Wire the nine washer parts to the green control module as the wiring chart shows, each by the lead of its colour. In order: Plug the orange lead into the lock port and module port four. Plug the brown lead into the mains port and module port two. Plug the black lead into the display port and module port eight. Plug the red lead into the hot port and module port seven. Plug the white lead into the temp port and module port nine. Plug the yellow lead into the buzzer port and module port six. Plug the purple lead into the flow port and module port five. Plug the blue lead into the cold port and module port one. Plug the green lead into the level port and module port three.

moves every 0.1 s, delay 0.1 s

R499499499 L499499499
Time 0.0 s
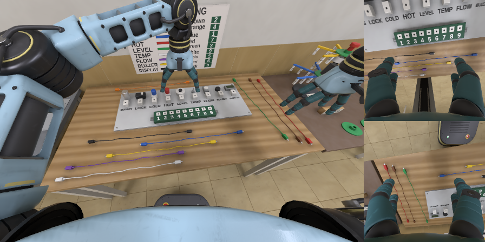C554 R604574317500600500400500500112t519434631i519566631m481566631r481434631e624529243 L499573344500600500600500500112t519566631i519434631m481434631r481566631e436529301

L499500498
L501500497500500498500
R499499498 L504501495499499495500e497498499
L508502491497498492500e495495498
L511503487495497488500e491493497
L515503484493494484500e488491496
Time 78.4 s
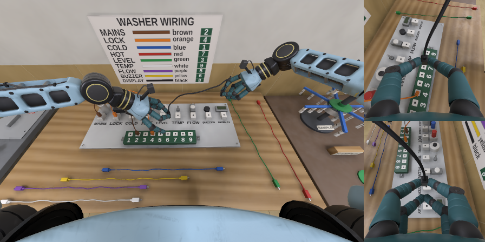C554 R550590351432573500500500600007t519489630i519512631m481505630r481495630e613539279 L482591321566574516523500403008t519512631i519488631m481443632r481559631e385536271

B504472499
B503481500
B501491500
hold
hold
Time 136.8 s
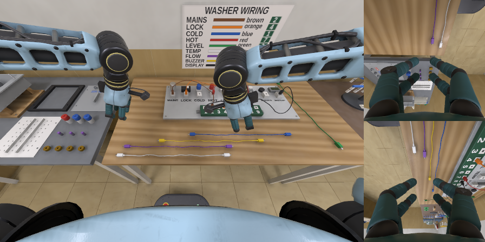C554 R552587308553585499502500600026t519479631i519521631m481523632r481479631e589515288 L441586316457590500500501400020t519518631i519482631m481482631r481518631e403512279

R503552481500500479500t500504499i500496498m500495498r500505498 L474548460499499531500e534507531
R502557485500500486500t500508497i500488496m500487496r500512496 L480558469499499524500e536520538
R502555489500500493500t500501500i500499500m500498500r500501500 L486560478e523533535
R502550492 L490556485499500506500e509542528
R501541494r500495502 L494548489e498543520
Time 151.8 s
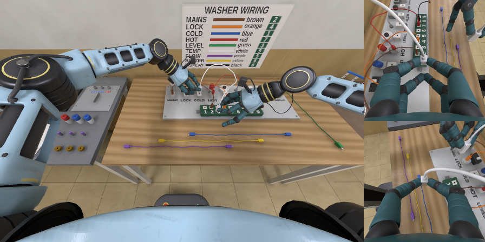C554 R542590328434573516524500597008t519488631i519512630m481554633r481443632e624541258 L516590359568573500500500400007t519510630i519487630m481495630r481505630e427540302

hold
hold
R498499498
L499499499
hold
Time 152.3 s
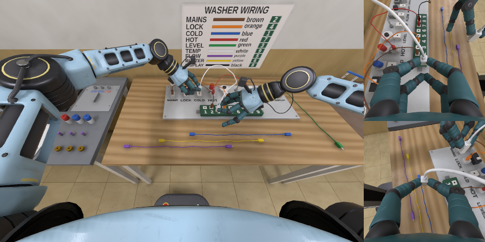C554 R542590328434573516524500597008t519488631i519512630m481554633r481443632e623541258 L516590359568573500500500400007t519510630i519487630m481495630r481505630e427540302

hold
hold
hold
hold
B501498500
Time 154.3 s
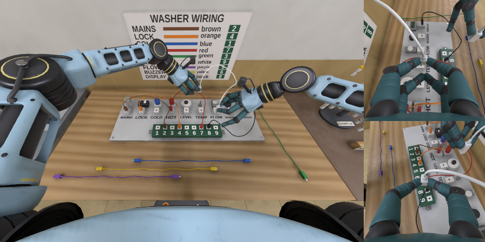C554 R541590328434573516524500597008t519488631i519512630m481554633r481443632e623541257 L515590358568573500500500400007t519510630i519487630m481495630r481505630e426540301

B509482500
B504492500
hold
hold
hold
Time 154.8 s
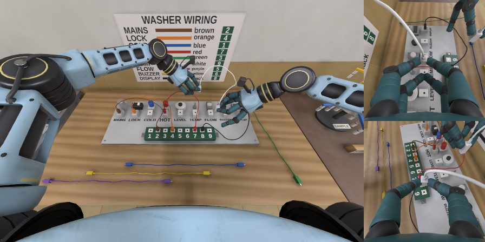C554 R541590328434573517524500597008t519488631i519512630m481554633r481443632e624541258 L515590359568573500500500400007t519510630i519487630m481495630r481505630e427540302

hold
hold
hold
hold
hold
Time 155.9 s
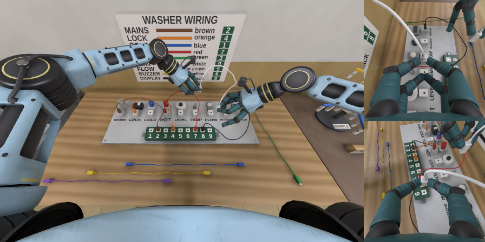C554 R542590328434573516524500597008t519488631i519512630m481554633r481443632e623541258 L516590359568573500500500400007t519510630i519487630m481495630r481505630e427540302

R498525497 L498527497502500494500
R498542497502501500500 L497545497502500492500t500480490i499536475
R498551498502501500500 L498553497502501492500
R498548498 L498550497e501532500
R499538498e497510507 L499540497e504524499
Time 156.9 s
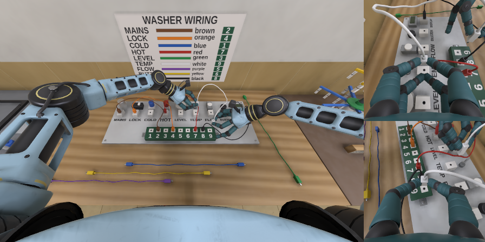C554 R541613327434573519525498597008t519488631i519512630m481554633r481443632e623547261 L515614358575566501499502400007t519511630i519487630m481495630r481505630e425556302

hold
hold
hold
hold
hold
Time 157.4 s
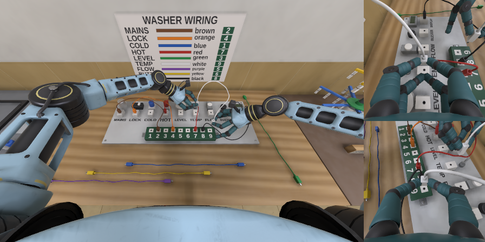C554 R541613327434573519525498597008t519488631i519512630m481554633r481443632e623547261 L515614358575566501499502400007t519511630i519487630m481495630r481505630e425556302

hold
hold
hold
hold
hold
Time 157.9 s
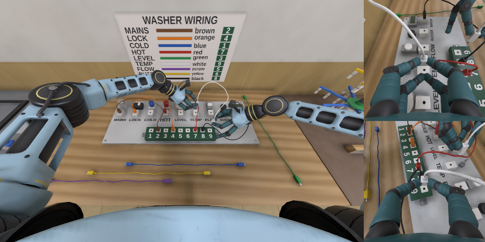C554 R541613327434573519525498597008t519488631i519512630m481554633r481443632e623547261 L515614358575566501499502400007t519511630i519487630m481495630r481505630e425556302

hold
hold
L498492498499499500500
L498483497498499499500
L498475496
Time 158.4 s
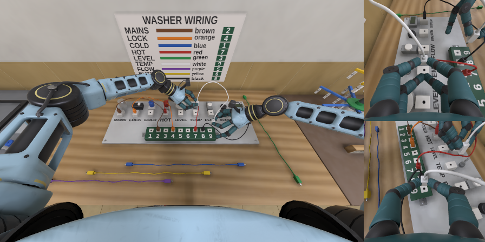C554 R541613327434573519525498597008t519488631i519512630m481554633r481443632e623547261 L515611358575566501500501400007t519511630i519487630m481495630r481505630e424555302

L499472494
L499473493499500500500
L499478493
L499486495
hold
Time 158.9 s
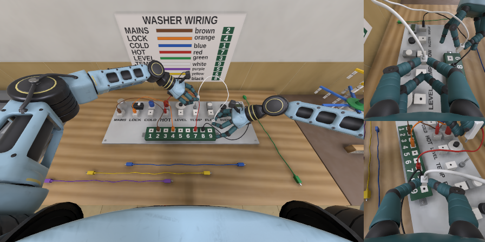C554 R541613327434573519525498597008t519488631i519512630m481554633r481443632e623547261 L515602356575566500500500400007t519511630i519487630m481495630r481505630e421549301

hold
hold
hold
hold
hold
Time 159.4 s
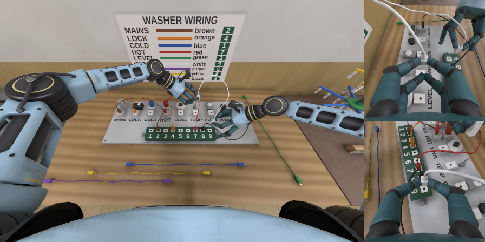C554 R541613327434573519525498597008t519488631i519512630m481554633r481443632e623547261 L515601356575566500500500400007t519511630i519487630m481495630r481505630e421549301

hold
hold
L497503500500501500500
L494507500
L494514501e504508502
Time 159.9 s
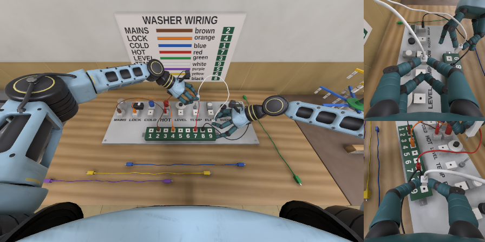C554 R541613327434573519525498597008t519488631i519512630m481554633r481443632e623547261 L514602356575566499500500400007t519511630i519487630m481495630r481505630e421550301

L495521502e504512501
L497526503e508515502
L500528503e509517501
L503524503e512515502
L504519502e513513503
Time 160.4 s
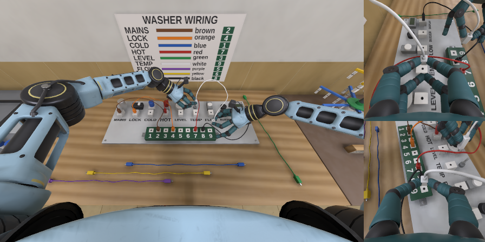C554 R541612327434573519525498597008t519488631i519512630m481554633r481443632e623547261 L514612358575566499499499400007t519511630i519487630m481495630r481505630e424555302

L504511500
hold
hold
hold
hold
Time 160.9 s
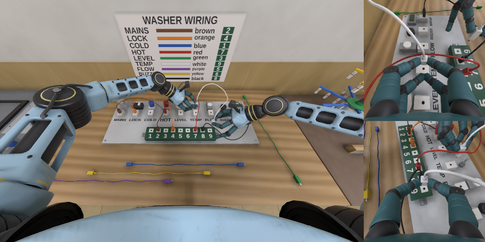C554 R541613327434573519525498597008t519488631i519512630m481554633r481443632e623547261 L515616358575566499499500400007t519511630i519487630m481495630r481505630e426558302

hold
hold
hold
R499508499 L499505500500500502500
R499518499501500499500 L499512500499500505500
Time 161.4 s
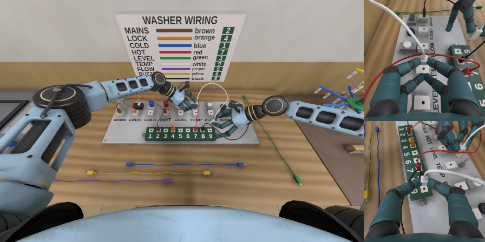C554 R541613327434573519525498597008t519488631i519512630m481554633r481443632e623547261 L515616358575566499499500400007t519511630i519487630m481495630r481505630e426558302

R500525499 L499518500499500506500
R500527499 L499519499499500505500
R500523499 L499515499500500503500
R499517499 L499512499
R499512499 L499509499
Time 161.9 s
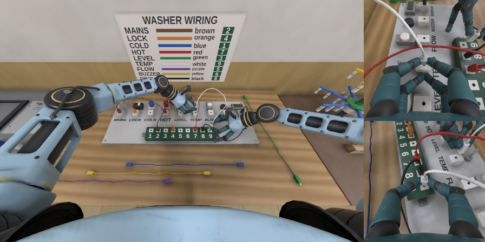C554 R541624327434573519525497597008t519488631i519512630m481554633r481443632e621550264 L515623358570571498499498400007t519511630i519487630m481495630r481505630e430560302

R499509499 L500508498
R499507499 L500506499
R499505499 L500505498
R499506499 L499505499t500479489i499535476
R499507499 L500506499
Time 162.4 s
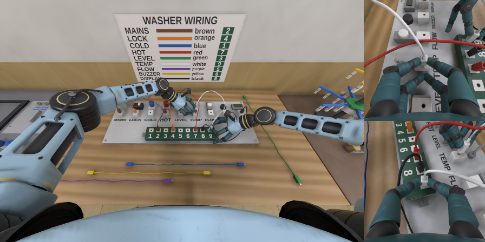C554 R541627328434573519525496597007t519488631i519512630m481554633r481443632e621551265 L515626359571571499499499400007t519511630i519487630m481495630r481505630e431562303

R499508500 L500508499
R498509500 L500509499
R498511500 L500510499
R499512499 L500511499
hold
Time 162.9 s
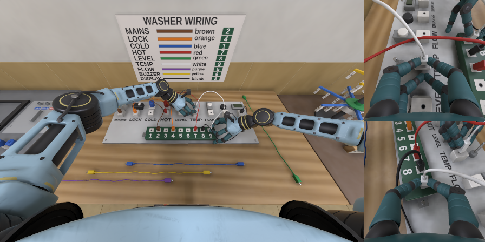C554 R541629329434572520525496597007t519488630i519512630m481554633r481443632e621552267 L515628359571570499499499400007t519511630i519488629m481495630r481505630e431564303

hold
R499505499 L500504499
R499502499 L500501499
R499501499
L500501499
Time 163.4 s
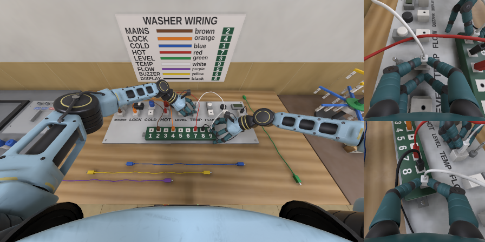C554 R541628328434572520525496597007t520488630i519512630m481554633r481443632e621552266 L515628359571571499499499400007t519511630i519488629m481495630r481505630e431563303

R499502499
hold
hold
R499501499t499480501i500517501m500487498r500516499 L499500499t500488495i500519491m500517490r500483490
R499499499500500500500t499456499i500548498m500494498r500509499 L499499499500500500500t501500500i500501500m500501500r500501500
R499498499t499452497i500554495 L499498500t500502500i500498500m500498500r500502500
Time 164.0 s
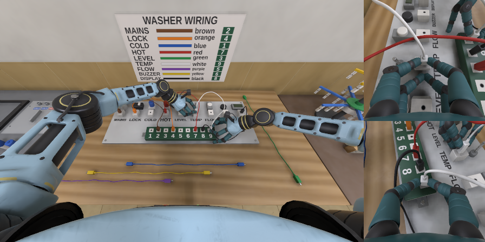C554 R541628328434573519525497597039t519471632i519526631m481547632r481451632e621552266 L515628358571571499499499400009t519512631i519487630m481494630r481506630e431563302

R499495499500500499500t500471496i500530498 L499497499t500504500i500496500m500496500r500504500
R499491498500499496500t500488497i500504500 L499492499500500503500t499505500i500494500m500490500r500509500
R500486498499497492500t500501501i500492503m500499500 L498486499500500508500t499506500i500493501r500509501e506478504
R502478500498495485500t500511503i500485503m500491501r500509501e496488508 L496477498500501516500t500502500i500497501m500492501r500508501
R505472500496493478500t500518503i500480501m500484500r500516501 L493471498501501524500i500501500
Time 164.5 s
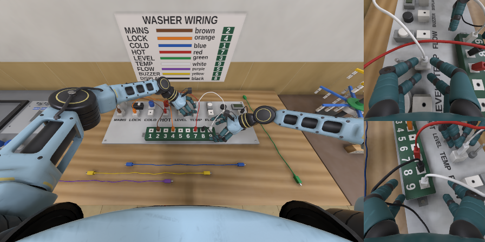C554 R541624327440578517522496598087t519446630i519549631m481546631r481452631e621549266 L514624358565576498499499400023t519519631i519480631m481485631r481515631e432556303

R509467501495492470500t500520501i500477499m500478498r500522499 L490466499501500531500t500499500i500502500
R513464502495491466500i500484498m500485498r500515498 L486465499501500536500
R515462503495490463500t500511499i500489498m500489498r500511498 L483462500501500538500
R517460502494490464500t500509499i500493499m500493499r500507499e471463529 L481460499501500537500
R521454501495492470500i500496500m500496500r500504500e477466518 L477453496501500531500e534468490
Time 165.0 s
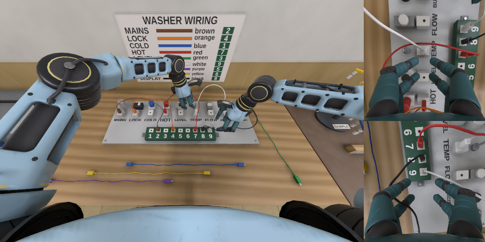C554 R548610328481598504506497600040t519470631i519526630m481525630r481473630e613537275 L508609358521598499499500400020t519518631i519482631m481483631r481518631e446537303

R524448500496494478500t500504500e487471505 L474447492501499522500e515466490
R520446499t500502500e495478496 L477445482500499513500e495461489
R513447498 L483448472e484461488
R506453498 L491454466
R502461499 L495461467
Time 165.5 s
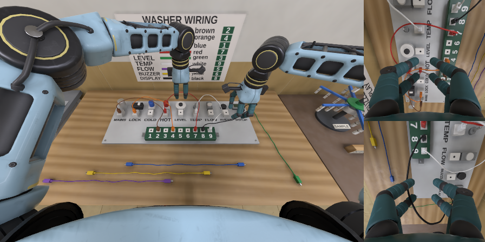C554 R556588328499600501501499600034t519474630i519524630m481523630r481475630e611527274 L499588351501600501500501400020t519518631i519482631m481482631r481518631e444520298

R500475499m500500501 L498475476
Rt500495501i500507501m500508501r500494501 L499487487
Rt500483501i500519501m500520501r500482501
Rt500478500i500523500m500524500r500477500
Ri500518500r500482500
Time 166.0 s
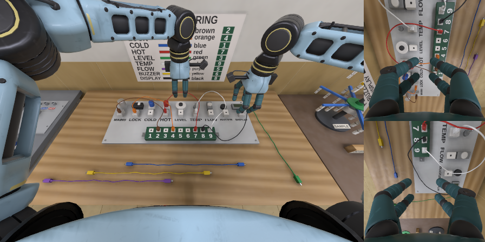C554 R557582328500600500501500600063t519460632i519539631m481538631r481462632e611525274 L499581345500600500500500400020t519518631i519482631m481482631r481518631e441515295

R498499498500500499500
hold
R499499499m500502500
hold
hold
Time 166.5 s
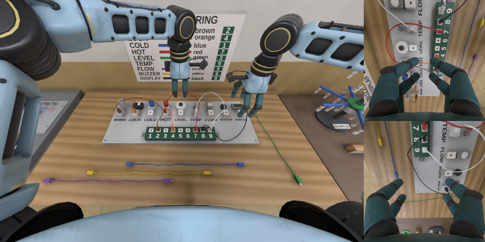C554 R557581328500600500501500600080t519451631i519548631m481548631r481452631e610525274 L499581345500600500500500400020t519518631i519482631m481482631r481518631e441515295

hold
L498500499
hold
hold
hold
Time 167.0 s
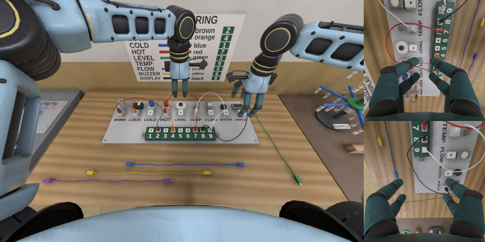C554 R557582328500600500501500600080t519451631i519548631m481548631r481452631e610525274 L499581345500600500500500400020t519518631i519482631m481482631r481518631e441515295

B499501500
B495507500
B486519500
B477531500
B472539500
B470542500
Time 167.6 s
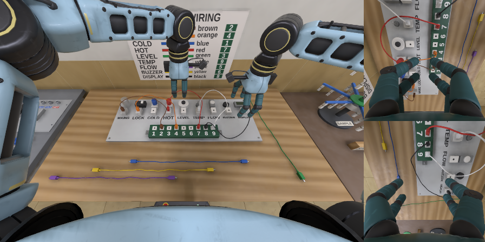C554 R555582327500600500501500600080t519451631i519548631m481548631r481452631e606525271 L498581345500600500500500400020t519518631i519482631m481482631r481518631e436515292

B472539500
B478531500
B487519500
hold
hold
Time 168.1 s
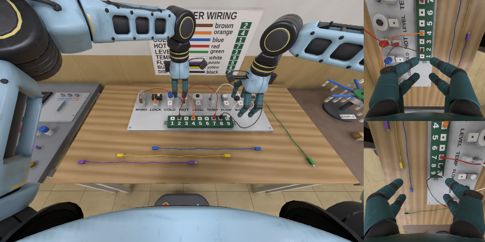C554 R557581329501600500501500600080t519451631i519548631m481548631r481452631e612525275 L499581346501600500500500400020t519518631i519482631m481482631r481518631e443516297

R503501500
hold
hold
hold
hold
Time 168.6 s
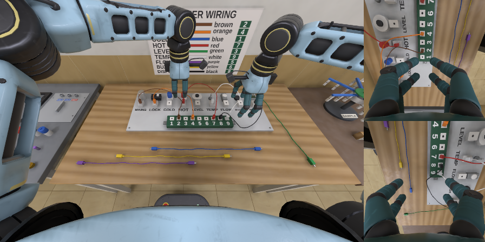C554 R556581328500600500501500600080t519451631i519548631m481548631r481452631e610525274 L499581345500600500500500400020t519518631i519482631m481482631r481518631e441515295

hold
hold
hold
hold
hold
